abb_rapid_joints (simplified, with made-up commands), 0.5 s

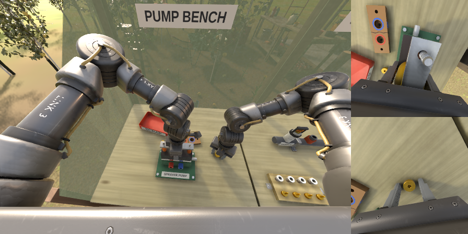R joints 90 31 -127 122 -58 -19 -150, 387 -236 15, 0 0 -100, -56 -83 0, 46. L joints 101 -6 -113 116 -63 0 115, 363 -6 112, 0 0 -100, -100 9 0, 56. Torso joints 778. Base. Head 0 50. Camera 128 0 649, 64 0 -77, 0 -100 0
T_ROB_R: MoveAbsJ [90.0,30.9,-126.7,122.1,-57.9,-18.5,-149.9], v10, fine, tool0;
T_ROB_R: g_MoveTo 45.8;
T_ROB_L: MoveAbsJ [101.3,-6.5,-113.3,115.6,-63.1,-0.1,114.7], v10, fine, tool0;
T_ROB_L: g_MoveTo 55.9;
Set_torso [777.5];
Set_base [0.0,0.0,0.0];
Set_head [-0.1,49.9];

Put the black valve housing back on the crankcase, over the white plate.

T_ROB_R: MoveAbsJ [90.0,31.0,-126.7,122.1,-57.9,-18.4,-149.9], v10, fine, tool0;
T_ROB_R: g_MoveTo 5.8;
T_ROB_L: MoveAbsJ [101.0,-6.6,-113.4,115.5,-63.1,-0.3,114.8], v10, fine, tool0;
T_ROB_L: g_MoveTo 73.8;
Set_base [0.2,0.0,0.0];
